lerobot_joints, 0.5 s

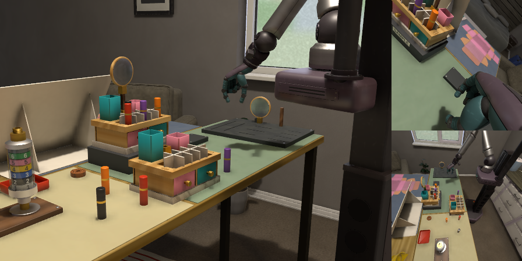R joints 49 44 38 120 10 -1 -60, 484 -40 186, -5 -2 -100, 91 42 -5, 23, tips 15 20 124, 16 73 125, 6 43 74, -10 40 66, -22 39 60. Torso joints 842. Base. Camera -599 1088 452, 73 -64 -24, -65 -76 1
{"j1.pos": 48.6, "j2.pos": 44.0, "j3.pos": 38.1, "j4.pos": 119.6, "j5.pos": 10.3, "j6.pos": -0.5, "j7.pos": -59.5, "grip.pos": 24, "thumb_x.pos": 15.1, "thumb_y.pos": 20.4, "thumb_z.pos": 124.3, "index_x.pos": 15.5, "index_y.pos": 73.3, "index_z.pos": 125.2, "middle_x.pos": 6.4, "middle_y.pos": 43.4, "middle_z.pos": 74.3, "ring_x.pos": -9.7, "ring_y.pos": 40.4, "ring_z.pos": 66.3, "little_x.pos": -21.6, "little_y.pos": 39.1, "little_z.pos": 60.0, "t1.pos": 842.0, "forward.pos": 0.0, "left.pos": 0.0, "turn_left.pos": 0.0}

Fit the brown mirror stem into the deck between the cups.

{"j1.pos": 45.5, "j2.pos": 42.5, "j3.pos": 26.0, "j4.pos": 113.8, "j5.pos": 19.3, "j6.pos": -3.0, "j7.pos": -49.8, "grip.pos": 24, "thumb_x.pos": 15.3, "thumb_y.pos": 20.7, "thumb_z.pos": 124.4, "index_x.pos": 15.5, "index_y.pos": 73.4, "index_z.pos": 125.2, "middle_x.pos": 6.3, "middle_y.pos": 43.4, "middle_z.pos": 74.7, "ring_x.pos": -9.8, "ring_y.pos": 40.4, "ring_z.pos": 66.5, "little_x.pos": -21.4, "little_y.pos": 39.2, "little_z.pos": 60.1, "t1.pos": 842.0, "forward.pos": 0.0, "left.pos": -0.1, "turn_left.pos": 0.0}
